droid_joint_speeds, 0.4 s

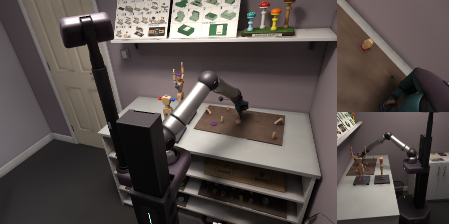R joints 29 58 10 66 -15 18 -14, 711 -269 43, -2 -20 -98, 100 -8 0, 0, tips 15 39 125, 16 57 126, 6 44 65, -9 41 58, -21 40 52. Torso joints 644. Base. Camera -644 -398 859, 77 39 -50, 39 -91 -10

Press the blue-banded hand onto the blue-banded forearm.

[-0.69, -0.42, -0.74, 0.54, 0.02, -0.05, 0.86, 1.00, 0.000, 0.000, 0.000, 0.000, 0.000, 0.000, 0.000, 0.000, 0.000, -0.001, 0.006, -0.004, -0.001, 0.002, -0.002, 0.000, 0.000, 0.000, 0.000]
